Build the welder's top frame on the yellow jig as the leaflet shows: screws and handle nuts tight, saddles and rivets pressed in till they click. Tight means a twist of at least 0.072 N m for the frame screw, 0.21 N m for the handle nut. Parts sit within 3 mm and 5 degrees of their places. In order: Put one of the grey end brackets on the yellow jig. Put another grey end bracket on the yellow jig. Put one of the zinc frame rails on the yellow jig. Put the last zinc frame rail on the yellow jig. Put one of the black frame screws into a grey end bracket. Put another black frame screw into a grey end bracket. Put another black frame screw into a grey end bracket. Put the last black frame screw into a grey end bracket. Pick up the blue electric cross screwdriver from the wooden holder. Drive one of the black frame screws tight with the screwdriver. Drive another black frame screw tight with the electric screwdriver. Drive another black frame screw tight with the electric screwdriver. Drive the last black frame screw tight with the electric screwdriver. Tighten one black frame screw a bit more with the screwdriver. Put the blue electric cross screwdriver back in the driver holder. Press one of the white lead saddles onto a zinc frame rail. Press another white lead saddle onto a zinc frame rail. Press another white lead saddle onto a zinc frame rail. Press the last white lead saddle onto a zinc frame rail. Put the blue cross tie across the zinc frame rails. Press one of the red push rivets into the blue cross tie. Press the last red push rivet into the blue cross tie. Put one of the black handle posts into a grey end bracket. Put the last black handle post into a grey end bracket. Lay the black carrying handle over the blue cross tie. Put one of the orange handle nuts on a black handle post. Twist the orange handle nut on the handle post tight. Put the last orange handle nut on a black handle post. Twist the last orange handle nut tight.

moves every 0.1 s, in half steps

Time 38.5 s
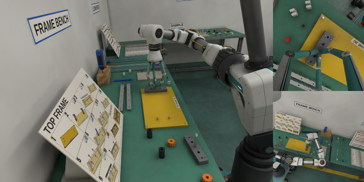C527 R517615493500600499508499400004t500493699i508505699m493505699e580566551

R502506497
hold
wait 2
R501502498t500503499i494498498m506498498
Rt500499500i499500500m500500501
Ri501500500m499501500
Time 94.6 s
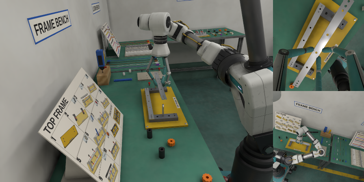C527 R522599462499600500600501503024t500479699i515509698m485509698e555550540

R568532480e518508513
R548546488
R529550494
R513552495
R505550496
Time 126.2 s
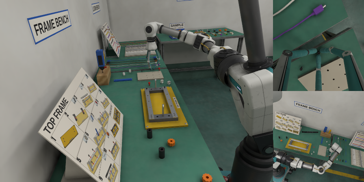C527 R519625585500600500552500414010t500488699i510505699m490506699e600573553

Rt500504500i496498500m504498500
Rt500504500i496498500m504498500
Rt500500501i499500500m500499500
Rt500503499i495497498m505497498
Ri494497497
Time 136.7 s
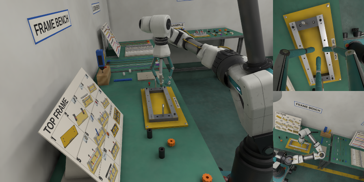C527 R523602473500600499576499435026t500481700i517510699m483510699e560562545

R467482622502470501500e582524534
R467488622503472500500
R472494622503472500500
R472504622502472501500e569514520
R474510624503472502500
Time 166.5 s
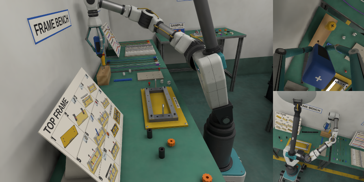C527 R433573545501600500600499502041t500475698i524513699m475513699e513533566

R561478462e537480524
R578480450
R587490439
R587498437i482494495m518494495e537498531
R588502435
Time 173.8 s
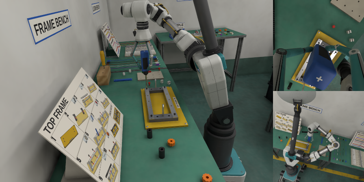C527 R502587493501600500600499502041t500476698i525515699m475515699e530526575

hold
hold
hold
hold
hold
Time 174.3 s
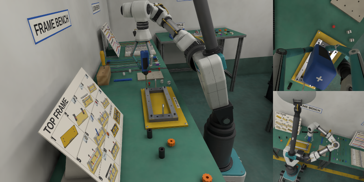C527 R502587493501600500600499502041t500476698i525515699m475515699e530526575

Rt500503499
hold
hold
hold
Rm519496495
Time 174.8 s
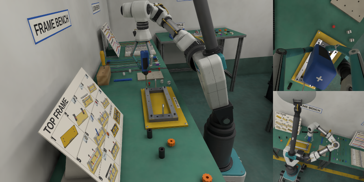C527 R502587493501600500600499502041t500476698i525515699m475515699e530526575

hold
hold
Rm519495495
Ri481497495
hold
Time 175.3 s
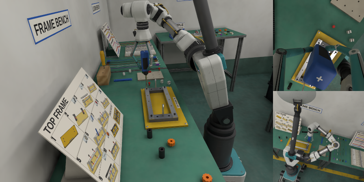C527 R502587493501600500600499502041t500476698i525515699m475515699e530526576

hold
R501502498
hold
hold
hold
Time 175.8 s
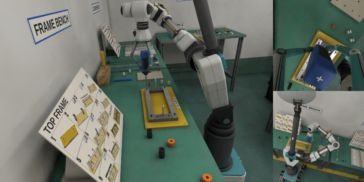C527 R502587493501600500600499502041t500477698i525515699m475515699e530526576

hold
hold
hold
Ri480496495
hold
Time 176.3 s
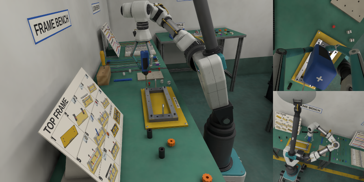C527 R502587493501600500600499502041t500476698i525515699m475515699e530526576

Ri481496495
hold
hold
hold
hold
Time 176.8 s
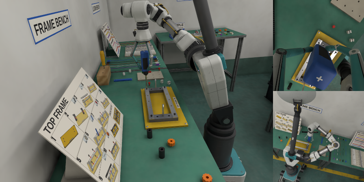C527 R502588493501600500600499502041t500476698i525515699m475515699e530526576

hold
hold
hold
hold
hold
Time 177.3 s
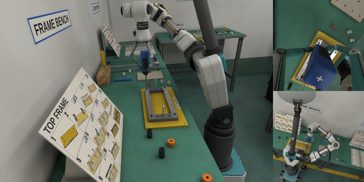C527 R502588493501600500600499502041t500476698i525515699m475515699e530526576

hold
hold
hold
Ri480496495
hold
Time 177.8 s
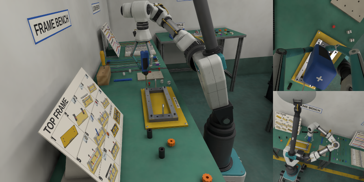C527 R502588493501600500600499502041t500476698i525515699m475515699e530526576

hold
hold
hold
hold
hold
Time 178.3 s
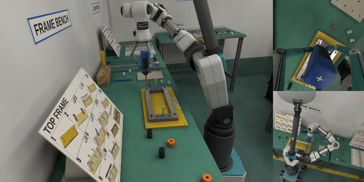C527 R502588493501600500600499502041t500476698i525515699m475515699e530526576

hold
hold
hold
hold
hold
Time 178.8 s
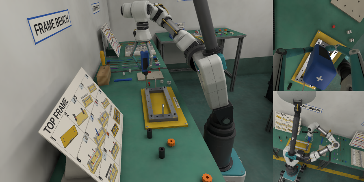C527 R502588493501600500600499502041t500476698i525515699m475515699e530526576

hold
hold
hold
hold
hold
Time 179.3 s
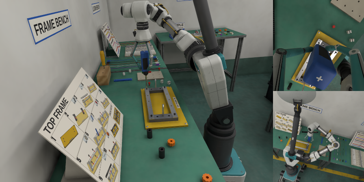C527 R502588493501600500600499502041t500476698i525515699m475515699e530526576

hold
hold
hold
hold
hold
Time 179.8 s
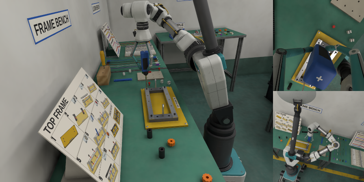C527 R502588493501600500600499502041t500476698i525515699m475515699e530526576

hold
hold
R501502498
hold
hold
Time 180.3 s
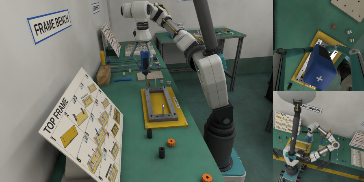C527 R502588493501600500600499502041t500476698i525515699m475515699e530526576

hold
Rt500502500
R501502498
hold
R501504498
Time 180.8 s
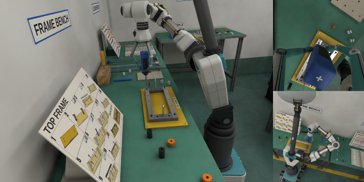C527 R502588493501600500600499502042t500476698i525515699m475515699e530526576

Rt500503499
hold
hold
R501504498
hold
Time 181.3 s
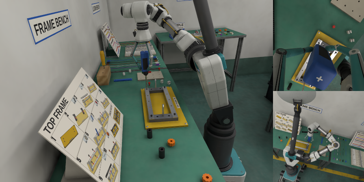C527 R502588493501600500600499502041t500476698i525515699m475515699e530527576

hold
hold
hold
R501504498
hold
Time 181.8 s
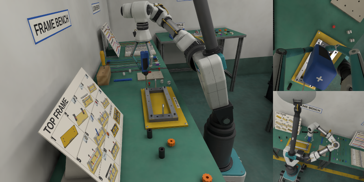C527 R502588493501600500600499502041t500476698i525515699m475515698e530527576

hold
hold
hold
hold
hold
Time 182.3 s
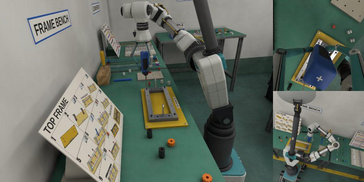C527 R502588493501600500600499502041t500476698i525515699m475515698e530527576

hold
hold
hold
hold
hold
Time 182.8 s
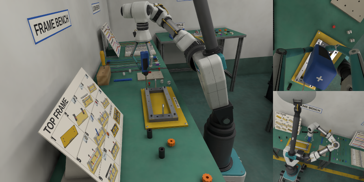C527 R502588493501600500600499502042t500476698i525515699m475516699e530527576

hold
hold
Ri480497495
hold
hold
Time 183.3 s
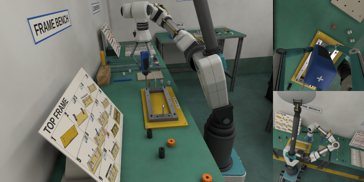C527 R502588493501600500600499503042t500477698i526513699m477518698e530527576

Ri479498495m518492495
Ri478499495
Ri478500495m517489496
Rm516489496
hold
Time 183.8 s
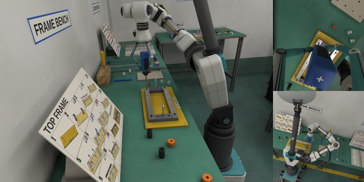C527 R502588493501600500600499503042t500477698i526513699m477518699e530527576

Rm517488495
Rt501504499i478501495
Rm517487495
hold
Rm516487495
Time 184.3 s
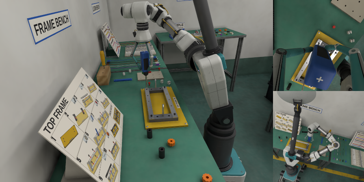C527 R502588493501600500600499503041t500477698i526513699m476518699e530527576

Rt501504499
Rt501504499m516486495
Rt501504499
Rt501504499
Rt501504499
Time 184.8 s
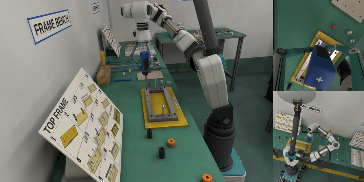C527 R502588493501600500600499503041t500477698i525513699m476517699e530527576

Rt501505499m515486495
Rt501505499m515485495
Rt501505499
Rt501505499
Rt501505499m515485495
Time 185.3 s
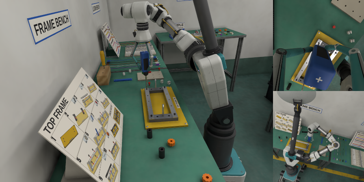C527 R502588493501600500600499503041t500476698i525512699m476517699e530527576

Rt501505499
Rt501505499
Rt501505499m515485495
Rt501505499
Rt501505499
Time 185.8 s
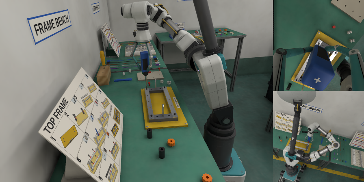C527 R502588493501600500600499503041t500476698i522514698m473512699e530527576

Rt501505498i481498495m518491495
R501498498t501506499i482498496
R501494498t501506499m518492495
R502488497t501505499m519491495
R504482498m519489494
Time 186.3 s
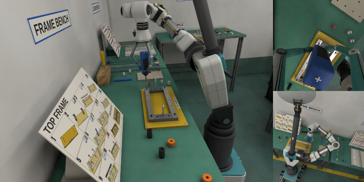C527 R502588493501600500600499503041t500476698i524514699m474515699e530527576

R508474503t501505498i481500495
R515466513i480499495
R525460527m519491495e536502525
R540460533i482497495m519492495
R555468529i484495495m520495495
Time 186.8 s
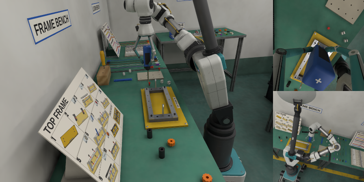C527 R507581498500600500600500502041t500476697i521516699m471512699e535526579

R564480516t500504499i484494495m521496494e522520528
R570488505m522496494
R571494494i484494495
R570498484m521496495e498508506
R563500476e486510500
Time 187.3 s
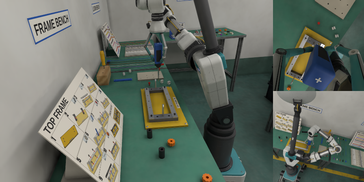C527 R521580499500600500600500502041t500476697i522515699m473513699e539527582

R549504473
R533506474i483494495m521495494
R522504476
R516502482m522496494
hold
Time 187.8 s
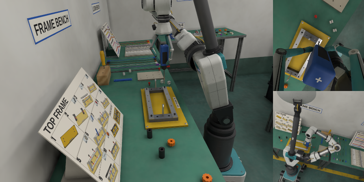C527 R528581494500600500600500502041t500476697i523514699m474514699e536526579

hold
Rm521495495
hold
Ri482496495
hold
R501498498
R503502500
R503508500i481495495
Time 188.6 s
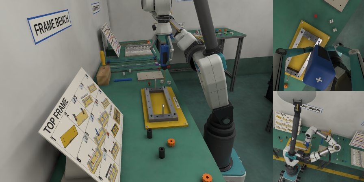C527 R528582494500600500600500502041t500476697i523514699m474515699e536526579

R503512500
R501514498t500503499
R502516501t500503500
R502514501i481496495
R503510500
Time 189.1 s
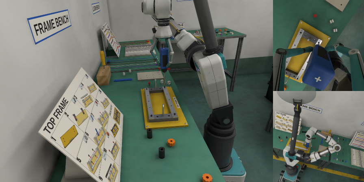C527 R528586494500600500600500502041t500476698i523514699m474515699e535528580

Ri482496495
R502498497m521496494
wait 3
Rm521496495
hold
R501498498
hold
Ri482497495
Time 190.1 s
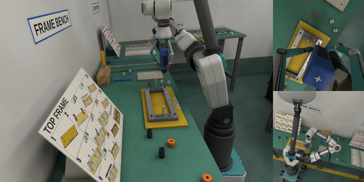C527 R528586495500600500600500502041t500476698i524514699m474515699e535528580

R502498497
Ri481496495
Rt500505499i478495494m527492492
Rt500508497i474493492m530490490
R500498497i473493492m531490490
R498498496m529491491
Rm527492492
hold
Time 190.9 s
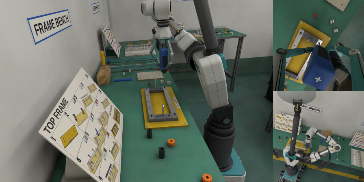C527 R528587494501600500600499502040t500478697i524514699m475515699e535528580

Rm528492492
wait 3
R501498498
Rt500506499i472493492
R500500497
R501502498i473493492
hold
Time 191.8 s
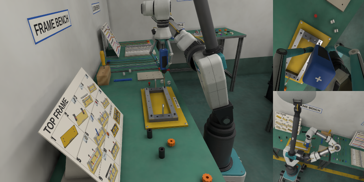C527 R528587494501600500600499502040t500478698i524515699m475515699e534528580

R501504498
hold
R501506498
Ri473494492
hold
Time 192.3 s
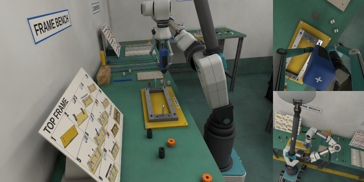C527 R528587494501600500600499502040t500478698i524515699m475515699e534529580

Ri474494493m528493492
hold
hold
R502506497i474495493
hold
